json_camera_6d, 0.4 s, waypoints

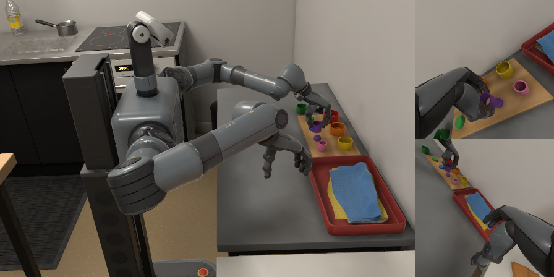R 207 83 1105, 6 86 51, 95 -21 25, 79, tips 16 -1 124, 28 95 125, 6 95 124, -17 95 121. L 408 -55 1509, 6 85 52, -99 11 -6, 29, tips 17 -20 124, 25 -65 124, 6 -66 124, -14 -43 57. Base. Camera 829, -7 -86 -51
{"right": {"position": [0.207, 0.083, 1.105], "rotation": [-0.318, -0.473, 0.821, 0.946, -0.209, 0.246], "gripper": 0.079, "thumb": [0.016, -0.001, 0.124], "index": [0.028, 0.095, 0.125], "middle": [0.006, 0.095, 0.124], "ring": [-0.017, 0.095, 0.121]}, "left": {"position": [0.408, -0.055, 1.509], "rotation": [0.102, 0.509, -0.855, -0.993, 0.106, -0.056], "gripper": 0.029, "thumb": [0.017, -0.020, 0.124], "index": [0.025, -0.065, 0.124], "middle": [0.006, -0.066, 0.124], "ring": [-0.014, -0.043, 0.057]}, "base": [0.000, 0.000, 0.000]}

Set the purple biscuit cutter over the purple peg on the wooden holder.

{"right": {"position": [0.207, 0.083, 1.105], "rotation": [-0.318, -0.473, 0.821, 0.946, -0.209, 0.246], "gripper": 0.079, "thumb": [0.016, 0.000, 0.124], "index": [0.028, 0.095, 0.125], "middle": [0.006, 0.095, 0.124], "ring": [-0.017, 0.095, 0.121]}, "left": {"position": [0.414, -0.039, 1.508], "rotation": [0.102, 0.508, -0.856, -0.993, 0.107, -0.055], "gripper": 0.014, "thumb": [0.019, -0.029, 0.122], "index": [0.024, -0.059, 0.123], "middle": [0.006, -0.063, 0.124], "ring": [-0.013, -0.043, 0.057]}, "base": [0.000, 0.000, 0.000]}
